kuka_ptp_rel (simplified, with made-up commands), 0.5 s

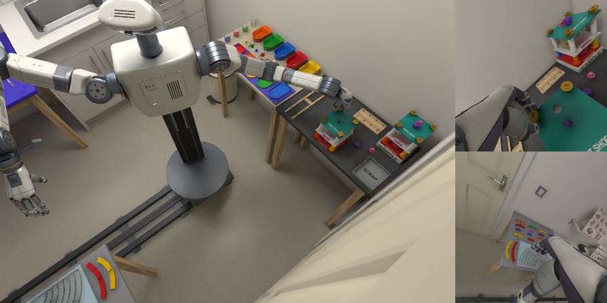R joints 41 123 -40 119 109 -46 8, 391 -487 404, 0 0 -100, 100 0 0, 96, tips 15 -12 123, 21 106 124, 4 106 125, -13 107 122, -28 104 102. L joints -19 45 48 94 11 -94 64, 262 749 166, 0 1 -100, 20 -98 -1, 21, tips 14 -27 125, 24 -64 126, 6 -64 126, -10 -40 66, -21 -39 59. Torso joints 789. Base. Camera 891 60 1276, -46 9 -88, 30 95 -6

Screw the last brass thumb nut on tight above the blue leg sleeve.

R: PTP_REL {A1 -0.13, A2 -0.09, A3 0.13, A4 -0.05, A5 -0.08, A6 -0.04, A7 0.09}
L: PTP_REL {A1 -8.64, A2 -2.02, A3 7.47, A4 2.07, A5 13.69, A6 15.32, A7 -23.72}
L: GRIP(3.0)
L: SET_thumb({thumb_x 0.5, thumb_y -9.6, thumb_z -2.9})
L: SET_index({index_x -0.4, index_y 4.5, index_z -1.6})
L: SET_middle({middle_x 0.0, middle_y 3.4, middle_z -2.0})
L: SET_ring({ring_x 0.0, ring_y 0.0, ring_z -3.1})
L: SET_little({little_x 0.3, little_y 0.0, little_z -2.9})
